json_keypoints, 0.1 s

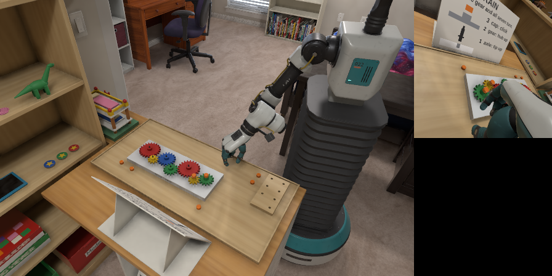R 403 -411 111, 1 0 -100, 58 -81 0, 17, tips 15 24 124, 15 69 125, 7 44 74, -10 40 65, -21 39 59. Base. Camera 1167 -302 886, -73 -20 -65, -27 96 1
{"arm": {"points": [401.8, -410.9, 231.1, 391.8, -395.7, 111.0, 413.4, -425.9, 111.1], "thumb": [14.6, 24.3, 124.4], "index": [15.2, 69.2, 125.4], "middle": [6.5, 43.7, 74.4], "ring": [-9.6, 39.8, 65.3], "little": [-21.3, 38.9, 59.3]}, "base": [0.0, 0.0, 0.000]}

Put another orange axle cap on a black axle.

{"arm": {"points": [398.5, -356.7, 220.7, 385.0, -343.1, 100.7, 411.5, -370.7, 100.7], "thumb": [14.7, 23.5, 124.4], "index": [14.6, 70.3, 125.6], "middle": [6.5, 43.7, 74.5], "little": [-21.1, 39.0, 59.7]}, "base": [0.0, 0.2, 0.000]}
